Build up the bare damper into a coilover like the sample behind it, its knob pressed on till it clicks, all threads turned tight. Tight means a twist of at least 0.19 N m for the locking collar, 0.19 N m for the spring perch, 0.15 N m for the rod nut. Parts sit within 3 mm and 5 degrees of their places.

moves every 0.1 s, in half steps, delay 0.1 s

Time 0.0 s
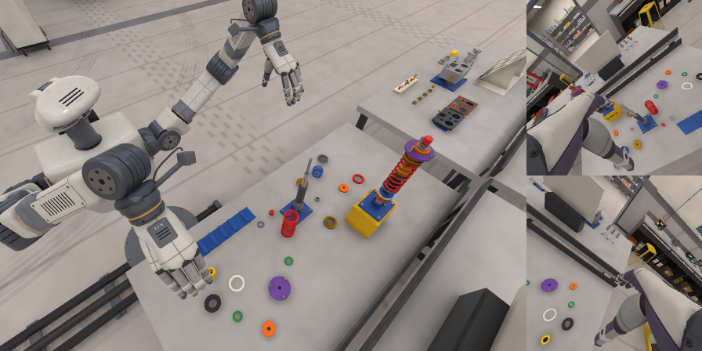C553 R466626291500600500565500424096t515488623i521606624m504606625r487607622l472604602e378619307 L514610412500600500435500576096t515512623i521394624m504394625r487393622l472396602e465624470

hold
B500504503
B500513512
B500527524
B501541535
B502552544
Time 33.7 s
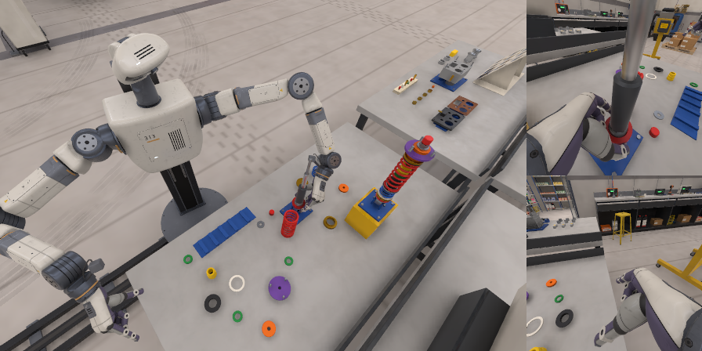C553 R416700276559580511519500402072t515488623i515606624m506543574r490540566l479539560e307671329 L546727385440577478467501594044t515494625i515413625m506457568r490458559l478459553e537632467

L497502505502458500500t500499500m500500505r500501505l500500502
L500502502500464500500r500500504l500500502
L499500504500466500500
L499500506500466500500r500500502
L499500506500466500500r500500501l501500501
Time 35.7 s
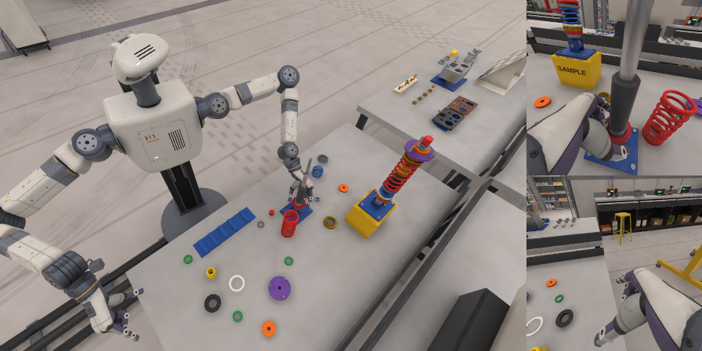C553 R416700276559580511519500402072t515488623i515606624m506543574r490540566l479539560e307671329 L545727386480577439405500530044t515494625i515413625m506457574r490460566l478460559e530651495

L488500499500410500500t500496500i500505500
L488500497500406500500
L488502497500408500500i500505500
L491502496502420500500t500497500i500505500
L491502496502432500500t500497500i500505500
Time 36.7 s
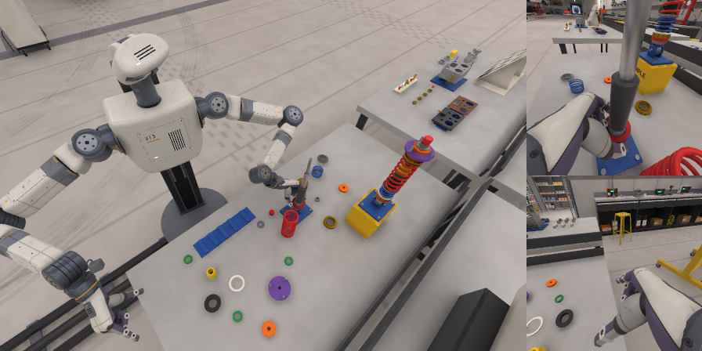C553 R416700276559580511519500402072t515488623i515606624m506543574r490540566l479539560e307671329 L544727386539577449421500439035t515488624i515419625m506457574r490460566l478460559e535682469

L510500502500586500500m500500497r500500497l501499497
L510500502500592500500t501485498i502516498m500500497r500500497
L510500500500594500500t500484498i502515498m500500497r500500497l500500498
L511500498500592500500m500500497r500500497l500500498
L508500500500572502500
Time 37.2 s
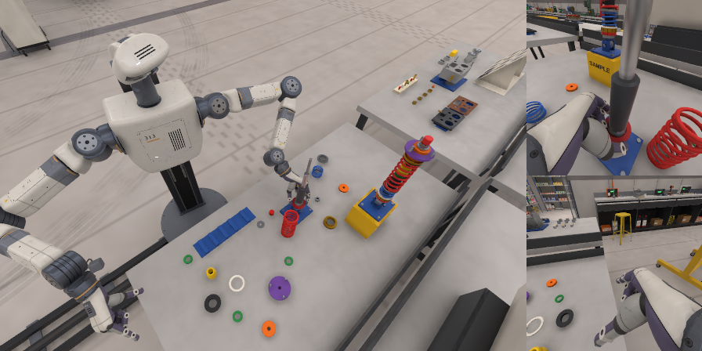C553 R416700276559580511519500402072t515488623i515606624m506543574r490540566l479539560e307671329 L545727386494577436400500509033t515487624i515421625m506457568r490460561l479460555e531654493

L504500499500540502500t500485498m500500497r500499497l500499498
L502500498500520502500
L500500498500512500500m500500497l500499498
L500500498500512500500m500499498r499499498l500499498
L502500498500512500500
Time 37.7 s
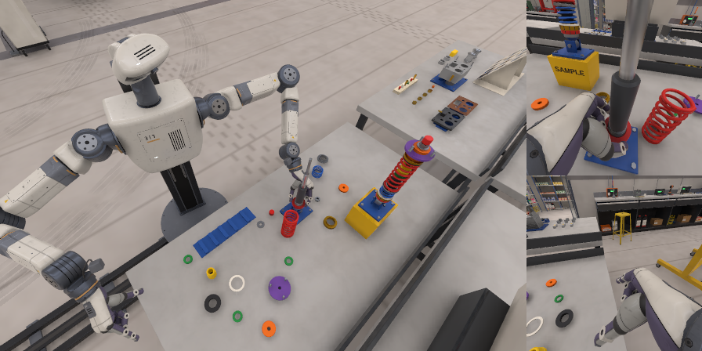C553 R416700276559580511519500402072t515488623i515606624m506543574r490540566l479539560e307671329 L545727386476577441407500538033t515487624i515421625m506456564r490459557l478459552e529650495

L502500500500514500500
L502500500500514500500m500499499r500498499
L500500500500512500500
L500500500500512500500
L500500500500512500500
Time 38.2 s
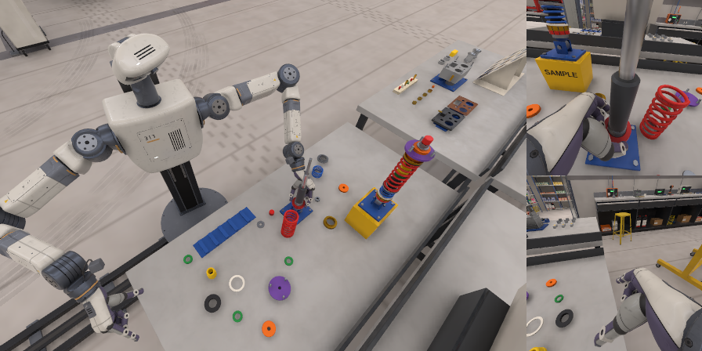C553 R416700276559580511519500402072t515488623i515606624m506543574r490540566l479539560e307671329 L545727386470577444412500547034t515487624i515421625m506455563r490457556l478458551e529649495

L502500500500514500500
L502500500500512500500
L500502500500512502500
L500502500500514500500
L502500500500514500500
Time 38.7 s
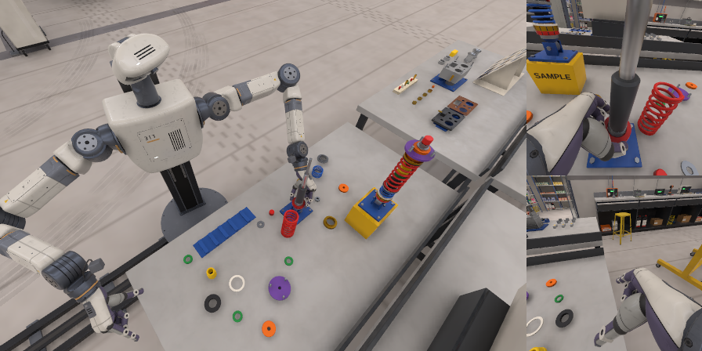C553 R416700276559580511519500402072t515488623i515606624m506543574r490540566l479539560e307671329 L545727386464577447417500556034t515487624i515421625m506455563r490457556l478458551e530649494

L505500505500512500500
L505500507502512500500
L504500501500512500500
L504498499500516498500e516442444
L505498497498522500500e519430424
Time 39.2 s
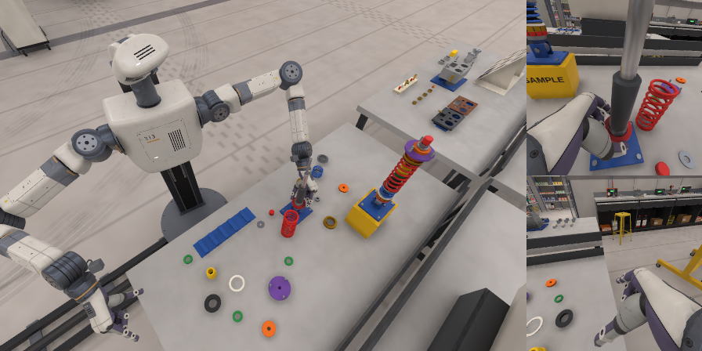C553 R416700275559580511519500402072t515488623i515606624m506543574r490540566l479539560e307671329 L545727386459577451423500564034t516487624i516421625m506455563r490457556l478458551e532643490

L503500495500528500500
L501500494500530500500e513450421
L501500496500530500500t498485499e509470439
L503500497500528500500e508486455
L503500497500528500500
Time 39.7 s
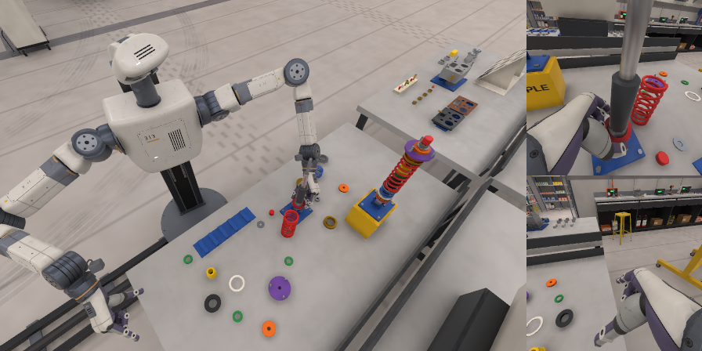C553 R416700276559580511519500402072t515488623i515606624m506543574r490540566l479539560e307671329 L545727385449577462441501581034t516488624i515422625m506455563r490457556l478458551e536629470

L501500496500528500500e506498462
L503500497500538500500
L504500491500570500500
L503500488500594500500t499490499i501509499
L501502488502592500500t499498500i500502500
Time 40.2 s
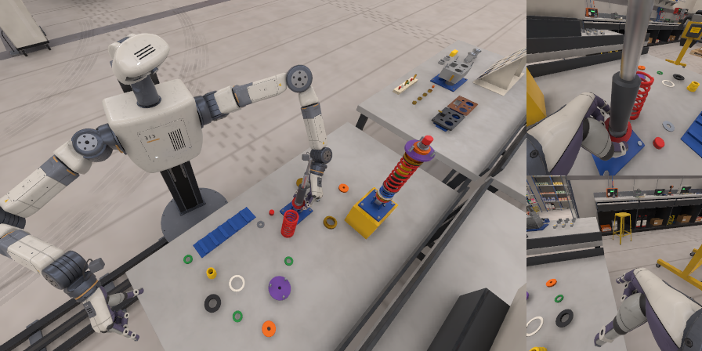C553 R416700276559580511519500402072t515488623i515606624m506543574r490540566l479539560e307672329 L545727385439577479468501595034t515488625i515422625m506455563r490457556l478458551e537629458

L500500492500568500500t500502500i500499500
L499500496500536500500t500503500i500497500
Lt499506500i500492500m500500501r500501501l500500501
Lt499506500i500492500m500501505r500502504l501502503
Lt499502500m500502507l501503504
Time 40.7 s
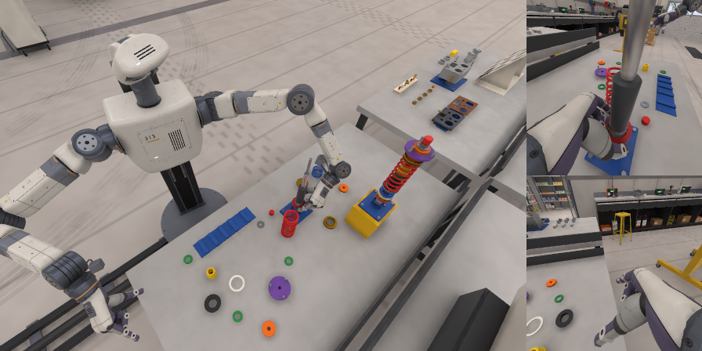C553 R416700276559580511519500402072t515488623i515606624m506543574r490540566l479539560e307671329 L545727385437577511517500599043t515493625i515416625m506455563r490458556l478458552e538635438

Lm500502508r500501507l500501504
L500500502500484500500m500500506l500500503
L501500506500462500500m500500504r500500504l500500503
L502500511498430500500r500500502
L501498513498404500500m500500501r500500502l500500502
